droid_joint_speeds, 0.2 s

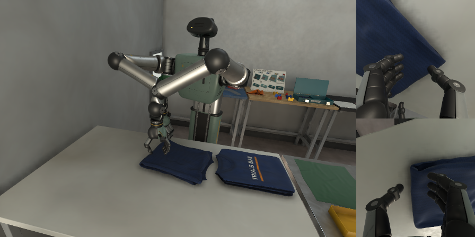R joints 100 25 -116 134 -64 -9 96, 327 -80 66, -2 8 -100, -16 98 8, 52, tips 0 -36 145, 23 34 147, 0 34 146, -23 34 146. L joints 112 2 -127 96 -53 20 -37, 489 6 89, -4 3 -100, 77 -64 -5, 52, tips 0 35 145, 23 -34 146, 0 -34 147, -23 -34 147. Torso joints 728. Base. Camera 1154 507 645, -79 -46 -41, -53 84 6

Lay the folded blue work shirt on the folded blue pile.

[0.00, 0.00, 0.00, 0.00, 0.00, 0.00, 0.00, 0.59, 0.000, 0.000, 0.000, 0.000, 0.000, 0.000, 0.000, 0.000, 0.000, 0.000, 0.000, 0.000, 0.00, -0.28, -0.10, -0.30, 0.06, 0.17, -0.64, 0.59, 0.000, 0.000, 0.000, 0.000, 0.000, 0.000, 0.000, 0.000, 0.000, 0.000, 0.000, 0.000, 0.000, 0.000, 0.000, 0.00]
